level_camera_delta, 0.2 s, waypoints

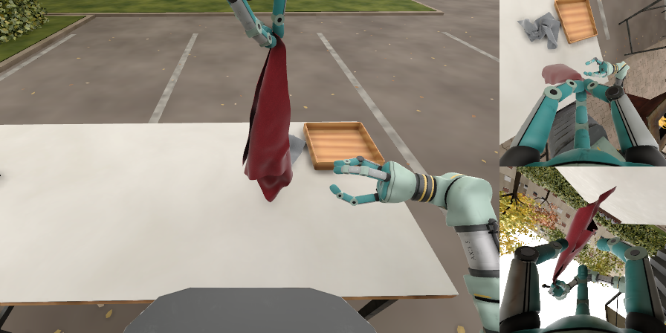R 209 403 374, -94 10 32, -32 1 -95, 51, tips 0 -34 147, 29 17 147, -29 17 147. L 33 113 408, 52 82 24, 80 -57 18, 0, tips 0 9 148, 4 -2 146, -5 -6 148. Base. Head 0 45. Camera 1397, 0 71 71, 100 0 0

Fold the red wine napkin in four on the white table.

R498500498500500500501t500500500i500500500m499500500 L498500501500486500512t500481490i483510488m521514485 B500500500 E500500
